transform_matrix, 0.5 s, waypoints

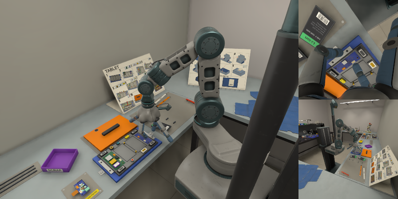R 402 106 877, 0 0 -100, -22 98 0, 41, tips 0 -30 157, 124 0 138, 0 30 157, -124 0 138. Base. Camera -138 514 1473, 68 -52 -52, -63 -78 -4
matrix: -0.976 -0.216 -0.003 0.402 -0.216 0.976 -0.002 0.106 0.003 -0.001 -1.000 0.877; gripper: 0.041; thumb: 0.000 -0.030 0.157; index: 0.124 0.000 0.138; middle: 0.000 0.030 0.157; ring: -0.124 0.000 0.138
base: 0.000 0.000 0.000

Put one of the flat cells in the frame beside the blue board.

matrix: -0.958 -0.287 -0.003 0.436 -0.287 0.958 0.003 0.000 0.002 0.004 -1.000 0.873; gripper: 0.042; index: 0.123 0.000 0.138; middle: 0.000 0.031 0.157
